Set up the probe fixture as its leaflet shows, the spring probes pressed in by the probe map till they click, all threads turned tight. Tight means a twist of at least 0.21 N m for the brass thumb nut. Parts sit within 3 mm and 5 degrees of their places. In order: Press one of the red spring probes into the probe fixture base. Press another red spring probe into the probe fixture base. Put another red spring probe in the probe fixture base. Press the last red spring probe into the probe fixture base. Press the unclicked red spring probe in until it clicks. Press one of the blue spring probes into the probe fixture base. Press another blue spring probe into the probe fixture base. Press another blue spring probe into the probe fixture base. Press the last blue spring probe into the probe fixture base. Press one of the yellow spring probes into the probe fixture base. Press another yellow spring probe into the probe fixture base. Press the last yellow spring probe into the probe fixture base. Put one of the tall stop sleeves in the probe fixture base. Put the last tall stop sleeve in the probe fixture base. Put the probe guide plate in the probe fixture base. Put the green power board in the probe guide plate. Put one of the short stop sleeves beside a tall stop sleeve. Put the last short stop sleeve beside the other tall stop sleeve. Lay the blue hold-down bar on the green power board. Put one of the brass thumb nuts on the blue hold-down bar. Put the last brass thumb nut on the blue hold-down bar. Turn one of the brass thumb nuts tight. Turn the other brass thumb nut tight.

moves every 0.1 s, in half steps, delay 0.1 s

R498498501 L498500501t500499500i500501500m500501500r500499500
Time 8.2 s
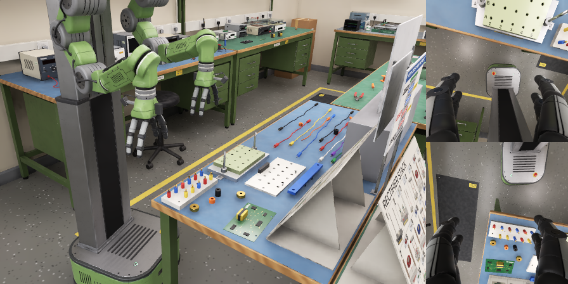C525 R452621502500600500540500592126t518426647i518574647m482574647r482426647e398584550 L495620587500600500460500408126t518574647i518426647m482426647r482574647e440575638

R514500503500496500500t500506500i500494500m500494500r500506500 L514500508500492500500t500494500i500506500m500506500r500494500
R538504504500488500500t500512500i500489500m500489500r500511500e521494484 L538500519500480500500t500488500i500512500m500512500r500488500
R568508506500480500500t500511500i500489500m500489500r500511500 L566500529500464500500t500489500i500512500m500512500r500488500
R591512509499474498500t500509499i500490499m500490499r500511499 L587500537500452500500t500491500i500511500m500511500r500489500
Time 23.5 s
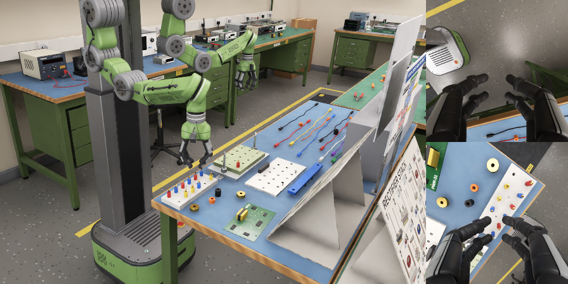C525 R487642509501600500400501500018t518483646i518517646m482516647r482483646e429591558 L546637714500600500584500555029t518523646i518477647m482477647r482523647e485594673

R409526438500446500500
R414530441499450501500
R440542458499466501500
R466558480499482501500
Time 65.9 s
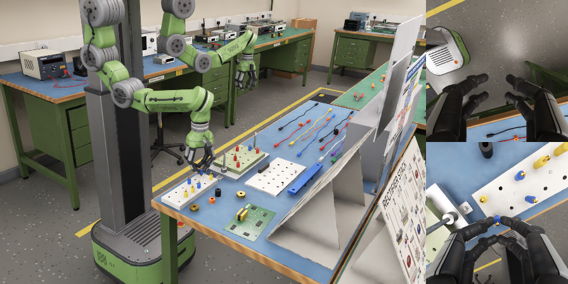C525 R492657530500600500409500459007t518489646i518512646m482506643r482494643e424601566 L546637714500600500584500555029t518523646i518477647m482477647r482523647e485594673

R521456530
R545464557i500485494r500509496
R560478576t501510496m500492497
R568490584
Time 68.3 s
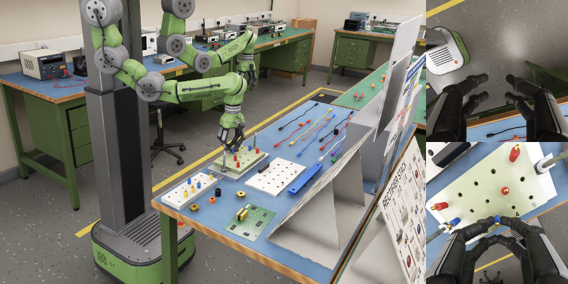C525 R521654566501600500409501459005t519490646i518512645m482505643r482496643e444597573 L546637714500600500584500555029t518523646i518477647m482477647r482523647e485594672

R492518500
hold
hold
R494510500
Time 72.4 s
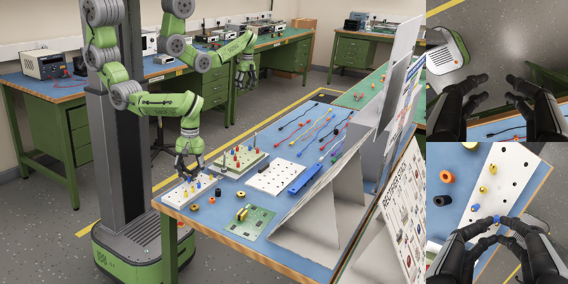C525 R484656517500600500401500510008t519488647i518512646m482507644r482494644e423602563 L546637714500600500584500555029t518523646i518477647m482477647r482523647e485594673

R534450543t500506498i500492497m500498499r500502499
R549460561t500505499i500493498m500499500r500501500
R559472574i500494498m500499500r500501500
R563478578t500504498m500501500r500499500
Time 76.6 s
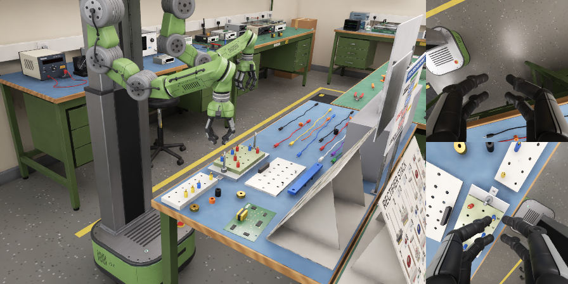C525 R509635543501600500401501510017t519484646i518517647m482514646r482486646e438594567 L546637714500600500584500555029t518523646i518477647m482477647r482523647e485594673

R453546406
R454546408
R454546408
R456546412
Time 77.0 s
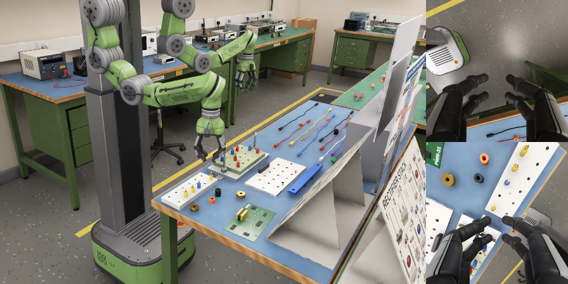C525 R499645524500600501401500510018t519483646i518517647m482516647r482484647e434596561 L547637714500600500584500555029t518523646i518477647m482477647r482523647e485594673

R464550429
R474550450
R486544474
R493534493
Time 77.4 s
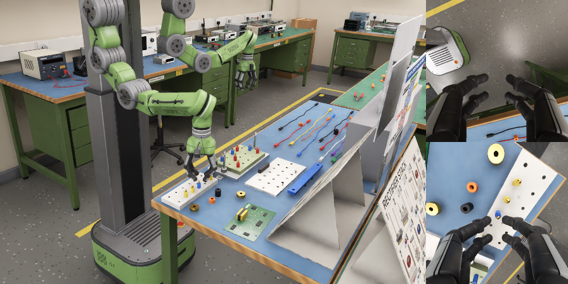C525 R493655510500600501401500510018t519483646i518517647m482516647r482484647e432599556 L546637714500600500584500555029t518523646i518477647m482477647r482523647e485594673

R497520500
R499506501
hold
hold
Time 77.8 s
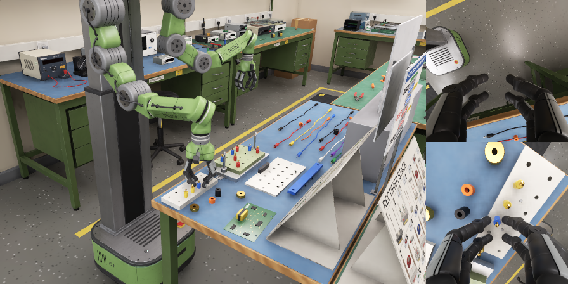C525 R493659510500600500401500510018t519483646i518517647m482516647r482484647e431600556 L546637714500600500584500555029t518523646i518477647m482477647r482523647e485594673

Rt500502500i500497500m500497500r500503500
R497498503t500504500i500495500m500495500r500505500
Rt500504500i500495500
Rt500501500i500498499m500498499r500502499
Rt500504498i500492497m500493497r500507497
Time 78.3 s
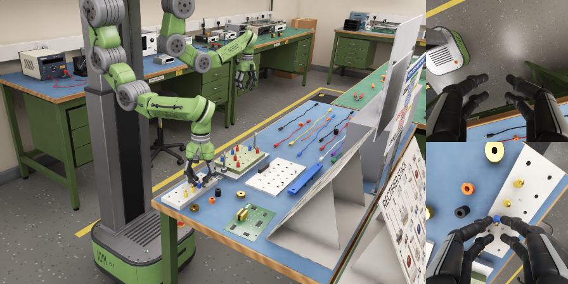C525 R493659510500600500401500510012t519486646i518514647m482513647r482486647e431600557 L547637714500600500584500555029t518523646i518477647m482477647r482523647e485594673

Rt500509496i500486494m500487494r500513494
R497494500t500513494i500482492m500483492r500517492
R497486500t500512495m500487494r500512494
R497470500r500511495
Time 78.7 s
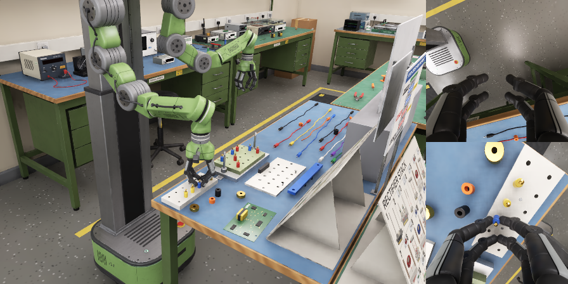C525 R493658510500600500401500510007t519488646i518511646m482506644r482494644e431600557 L546637714500600500584500555029t518523646i518477647m482477647r482523647e485594673

R499450501
R507424507
R518410519
R545426543
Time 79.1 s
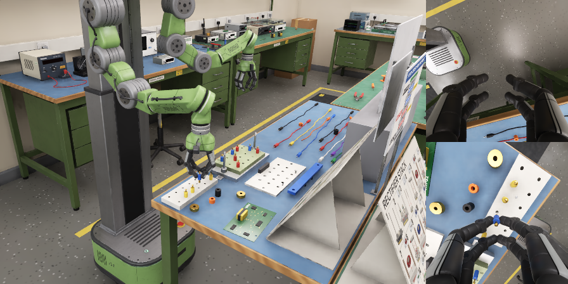C525 R493648511500600500401500510007t519488645i518511646m482505644r482494644e432597557 L546637714500600500584500555029t518523646i518477647m482477647r482523647e485594673

R567456566
R580478579
R584486580
R583490581
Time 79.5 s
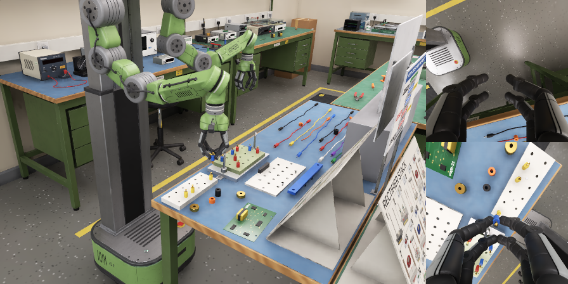C525 R506638523500600499401500510007t519488645i518511646m482505644r482494644e440592558 L546637714500600500584500555029t518523646i518477647m482477647r482523647e485594673

R581490580
R580496579
R576508574
R556540557e538492519 Le501502501
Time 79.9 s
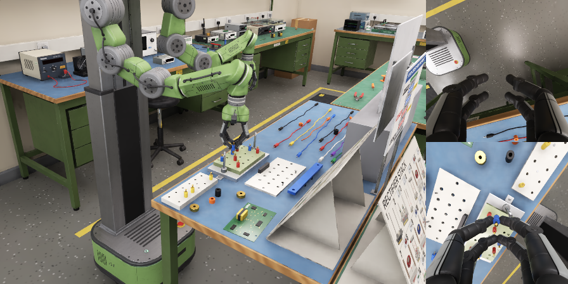C525 R524636539499600500401499510007t519488645i518511646m482505644r482494644e452589562 L547637714500600500584500555029t518523646i518477647m482477647r482523647e485594672

R534570534
R513570513
R503548503
R496524499
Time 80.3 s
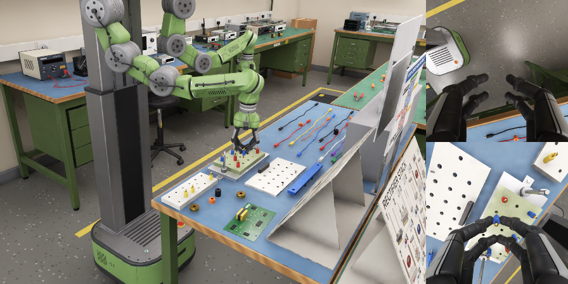C525 R533648548499600500401499510007t519488645i518511646m482505644r482494644e458588565 L547637714500600500584500555029t518523646i518477647m482477647r482523647e485595673

hold
hold
hold
R497500497506500497500t500514494i500480490m500485493r500515493
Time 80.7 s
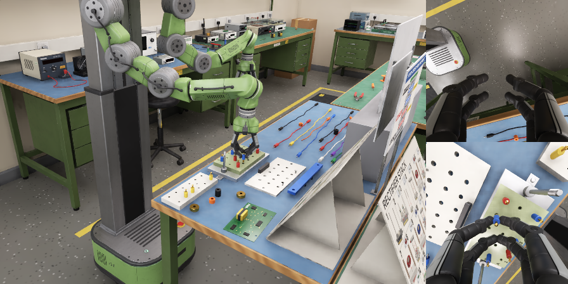C525 R532651548500600500401500510007t519488645i518511646m482505644r482494644e457590565 L546637714500600500584500555029t518523646i518477647m482477647r482523647e485595673

R496502496509500497500t500522489i500469482m500475485r500525485
R494502497507500499500t500524487i500466479m500472482r500529482
R496502499i500465478m500471481r500529481
R497506500t499524487
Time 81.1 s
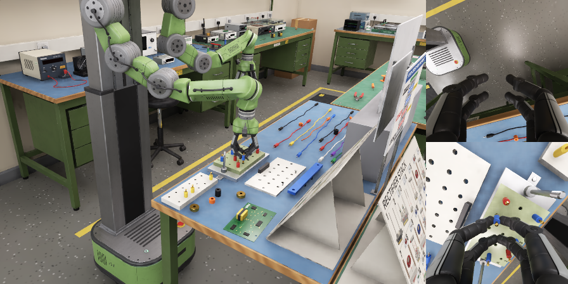C525 R532651548501600504401501510006t519489645i518511646m482505644r482495643e457590564 L547637714500600500584500555029t518523646i518477647m482477647r482523647e485595673

R497510500
R497508500
R497508500
R497510500
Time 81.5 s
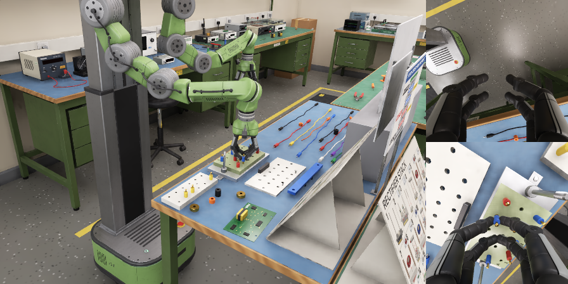C525 R532653548501600504401501510006t518489645i518511646m482505643r482495643e457590564 L547637714500600500584500555029t518523646i518477647m482477647r482523647e485595673

R497514500
R494518500
R493520501
R493518501
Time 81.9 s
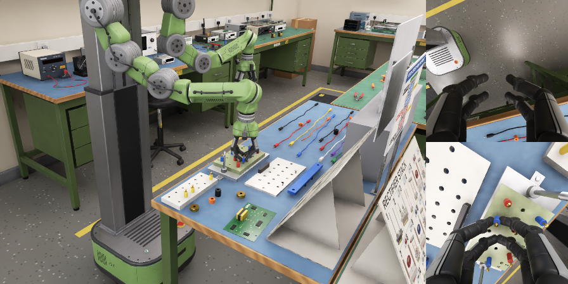C525 R533654548501600504401501511006t518489645i518511646m482505643r482495643e457590564 L546637714500600500584500555029t518523646i518477647m482477647r482523647e485595673

hold
hold
hold
R493506499t501518491i500473486m500478487r500522487
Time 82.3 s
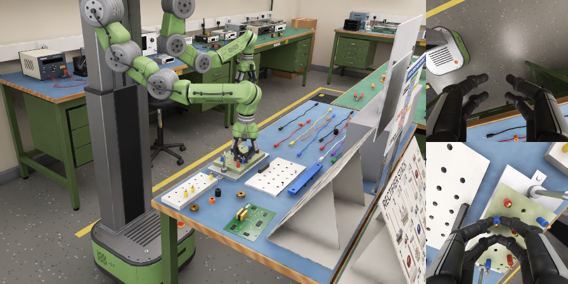C525 R532655548501600504401501510006t518489645i518511645m482505643r482495643e457591564 L546637714500600500584500555029t518523646i518477647m482477647r482523647e485595673

R493504499t500506497i500490496m500492496r500508496
R493502499t500499500i500501500m500501500r500499500
R496498499m500501500r500499500
R496480499t500499500i500502500m500501500r500499500
R496456499t500499500i500502500m500502500r500499500
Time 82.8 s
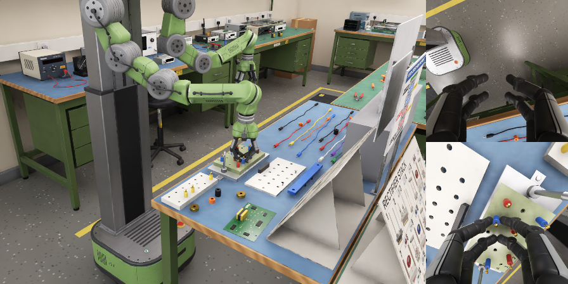C525 R532655548501600504401501510010t518486646i518512646m482507644r482493644e457591564 L547637714500600500584500555029t518523646i518477647m482477647r482523647e485595673

R492426497t500499500i500502500r500498500
R485412490i500503500m500505500r500495500
R465426467t500498500m500506501r500494501
R443452444499500501500m500507502r500493502
